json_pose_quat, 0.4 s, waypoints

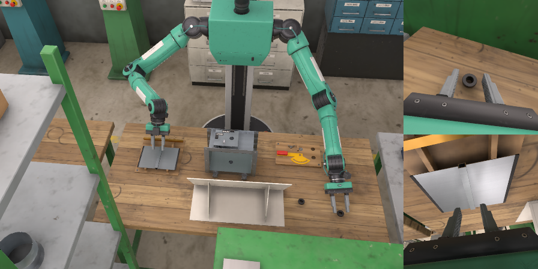R 658 -362 91, 50 0 -87, 1 100 0, 36. L 892 498 31, 85 14 -50, 16 -99 0, 46. Base. Camera 1870 54 1579, -66 -11 -75, -12 99 -4
{"right": {"position": [0.658, -0.362, 0.091], "rotation": [0.257, 0.004, 0.966, 0.001], "gripper": 0.036}, "left": {"position": [0.892, 0.498, 0.031], "rotation": [0.042, -0.864, -0.068, -0.497], "gripper": 0.046}, "base": [0.000, 0.000, 0.000]}

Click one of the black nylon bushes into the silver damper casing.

{"right": {"position": [0.657, -0.362, 0.091]}, "left": {"position": [0.893, 0.499, 0.026], "rotation": [0.042, -0.864, -0.069, -0.497]}}
